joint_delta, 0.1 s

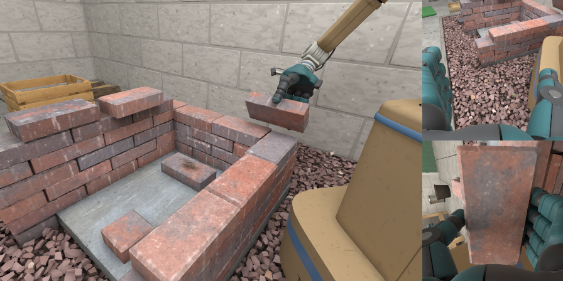R joints -34 47 68 152 -58 38, 159 -508 333, 64 50 -58, -41 -40 -82, 93, tips 0 -55 180, 43 63 184, 14 63 184, -14 63 184, -43 63 184. L joints -7 46 77 127 -72 -26, 377 355 412, 36 -86 -36, -93 -38 -1, 156, tips 0 97 180, 43 -93 183, 14 -93 183, -14 -93 183, -43 -93 183. Torso joints 177. Camera 513 158 581, -16 -87 -47, -99 16 4

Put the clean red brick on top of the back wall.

R520487470484489497485t500515498i500487500m500487500r500487500l500486500 L501499498500499499500
